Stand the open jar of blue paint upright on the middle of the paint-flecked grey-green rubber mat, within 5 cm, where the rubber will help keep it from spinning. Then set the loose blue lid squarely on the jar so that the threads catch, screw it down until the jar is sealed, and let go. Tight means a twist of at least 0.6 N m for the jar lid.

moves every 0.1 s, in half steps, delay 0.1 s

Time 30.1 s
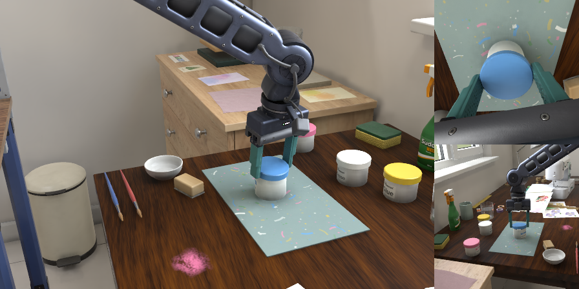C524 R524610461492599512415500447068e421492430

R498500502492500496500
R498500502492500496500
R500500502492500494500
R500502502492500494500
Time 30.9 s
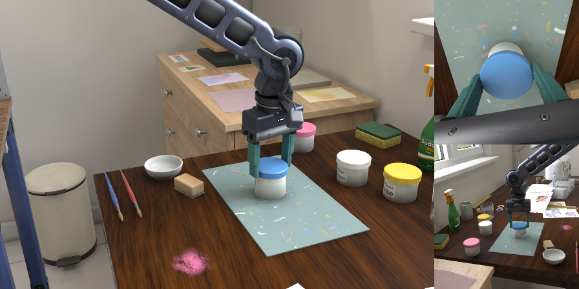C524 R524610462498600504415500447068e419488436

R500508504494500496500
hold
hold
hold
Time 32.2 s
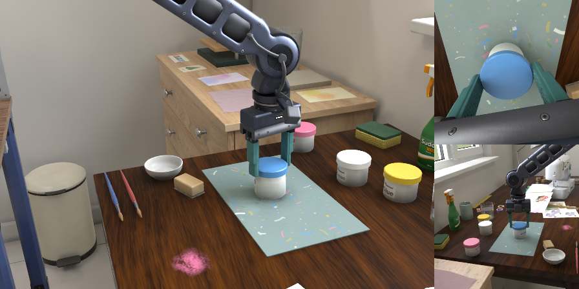C524 R524610462500600500415500447068e419486439

R500510498
R500508500
R502510500
R500508500
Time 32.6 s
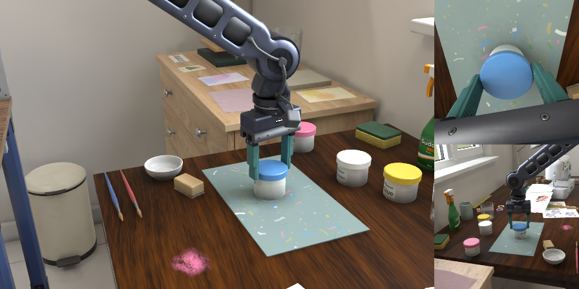C524 R524611462500600500415500447068e419487439

R500510500
R500508500
hold
R500506500
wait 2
R500506502
R502506502
R504506500
R502506498
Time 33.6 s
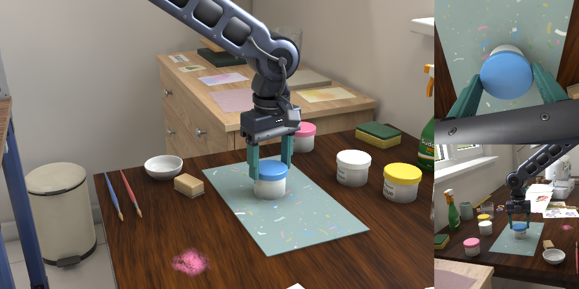C524 R524611462500600500415500447068e419487439

hold
R500506498500500498500
R498506498
hold
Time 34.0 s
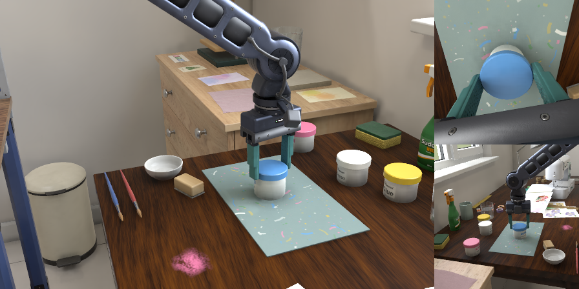C524 R524611462500600500415500447068e419488439

R498506496
R498506498
R496508500
hold
R498506502
hold
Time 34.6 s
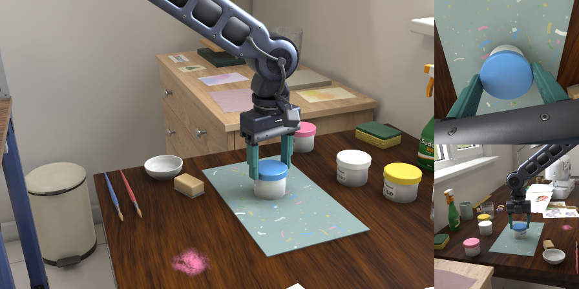C524 R524611462500600500415500447068e419487439

hold
R500508504
hold
R502506504
hold
R504506502
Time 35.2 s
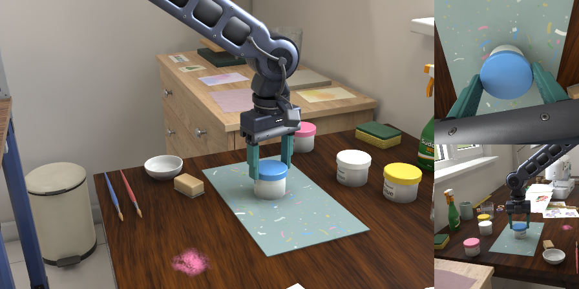C524 R524611462500600500415500447068e419487439

hold
R506506500
hold
R502506496
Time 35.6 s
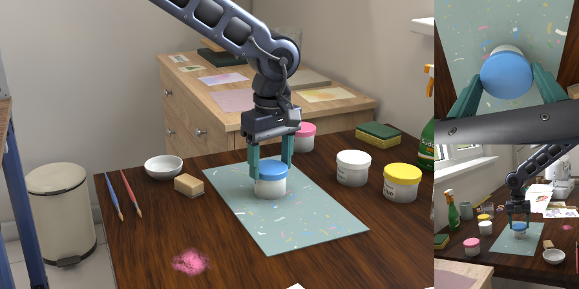C524 R524611462499600500415499447068e419488439

hold
R500506494
R500506492
R498506492
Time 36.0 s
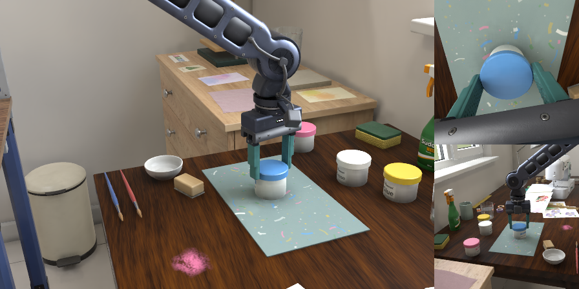C524 R524611462500600500415500447068e419488438

R496506490
R494506494
R492508496
R492508500
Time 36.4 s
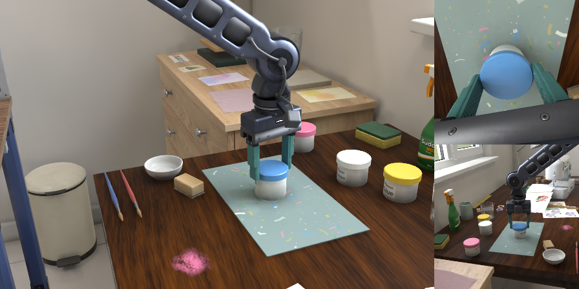C524 R524611461500600501415501447068e419487438

R492506502
hold
R492508506
R494508508
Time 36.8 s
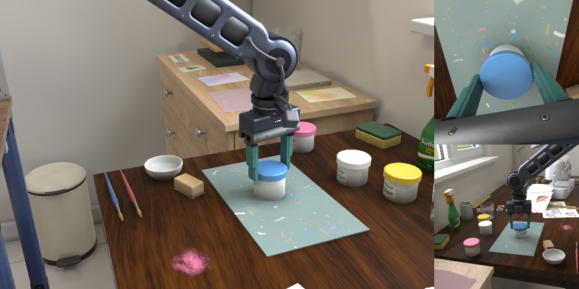C524 R523611461501600500415501447068e419486438

hold
R498506510
R498508510
R500508512
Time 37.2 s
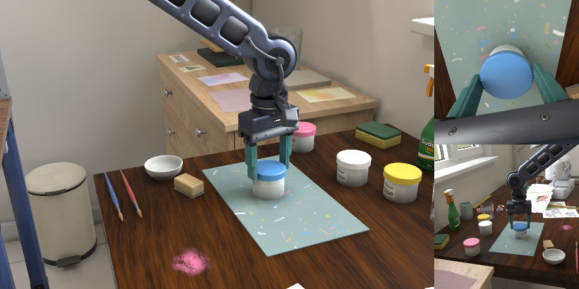C524 R523611462500600499415500447068e419486439

R502508508
R504506508
R506506506
R506506504
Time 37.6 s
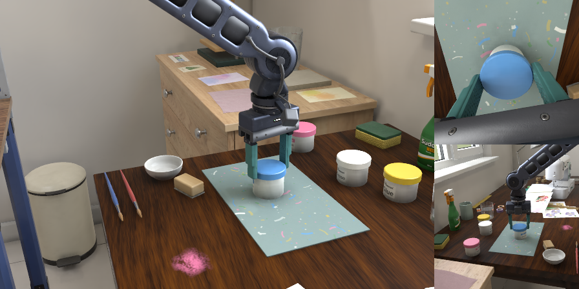C524 R523611463500600500415500447068e419487439

R508506502
R506506498
R508506498
R506506496
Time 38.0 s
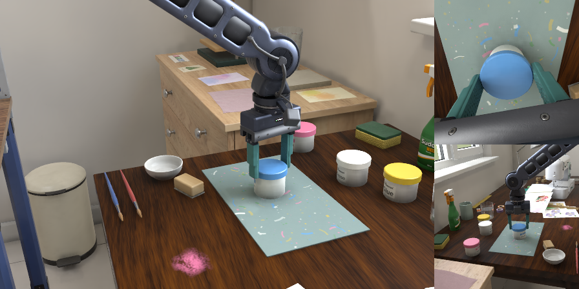C524 R524611463500600500415500447068e419488439

R506506494
R504506492
R504506490
R504506490
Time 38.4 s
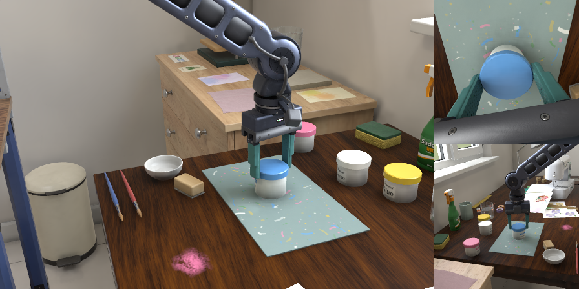C524 R524611463499600500415500447068e420488439

R502506492
R500506490
R498506492
hold
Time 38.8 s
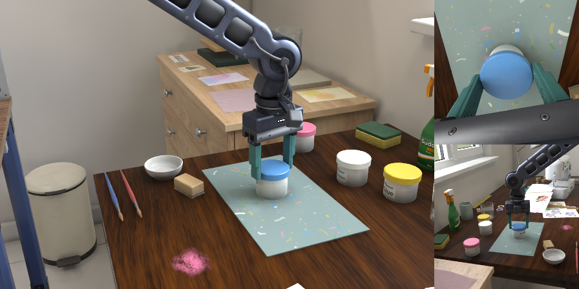C524 R525611462500600501415500447068e420488438

R496506494
R494508494
hold
R492506494
